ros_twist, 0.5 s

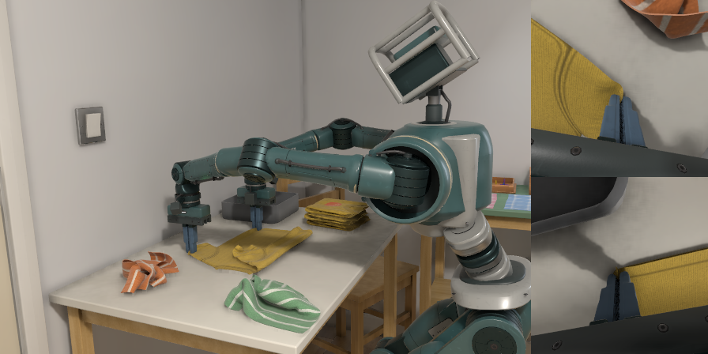R 559 -87 794, 1 0 -100, -100 0 -1, 3. L 629 165 794, -1 0 -100, 100 1 -1, 3. Base. Camera -171 1264 1237, 45 -87 -19, -89 -45 -4

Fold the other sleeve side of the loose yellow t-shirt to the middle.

right_twist: {linear: {x: -0.012, y: 0.001, z: 0.021}, angular: {x: 0.00, y: -0.10, z: 0.00}}
right_gripper: {position: 0.000}
left_twist: {linear: {x: -0.023, y: -0.002, z: 0.056}, angular: {x: 0.02, y: -0.11, z: 0.00}}
left_gripper: {position: 0.002}
cmd_vel: {linear: {x: 0.000, y: 0.000}, angular: {z: 0.000}}
